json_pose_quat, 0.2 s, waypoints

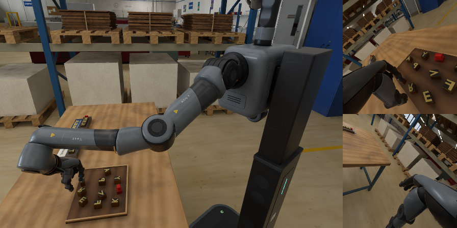R 431 -259 1064, 0 0 -100, 100 0 0, 96, tips 17 -13 122, 29 106 123, 6 107 125, -18 107 121. L 320 680 888, 1 -2 -100, -69 73 -2, 18, tips 16 -22 123, 26 -71 125, 6 -43 75, -13 -40 67. Base. Camera -327 781 1445, 68 -60 -43, -65 -76 2
{"right": {"position": [0.431, -0.259, 1.064], "rotation": [0.000, -0.707, -0.707, 0.000], "gripper": 0.096, "thumb": [0.017, -0.013, 0.122], "index": [0.029, 0.106, 0.123], "middle": [0.006, 0.107, 0.125], "ring": [-0.018, 0.107, 0.121]}, "left": {"position": [0.320, 0.680, 0.888], "rotation": [0.002, -0.369, 0.930, -0.010], "gripper": 0.018, "thumb": [0.016, -0.022, 0.123], "index": [0.026, -0.071, 0.125], "middle": [0.006, -0.043, 0.075], "ring": [-0.013, -0.040, 0.067]}, "base": [0.000, 0.000, 0.000]}

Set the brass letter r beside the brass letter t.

{"left": {"position": [0.320, 0.681, 0.885], "rotation": [-0.001, -0.367, 0.930, -0.008], "gripper": 0.019, "thumb": [0.016, -0.023, 0.123], "index": [0.025, -0.070, 0.125], "middle": [0.006, -0.044, 0.074]}}
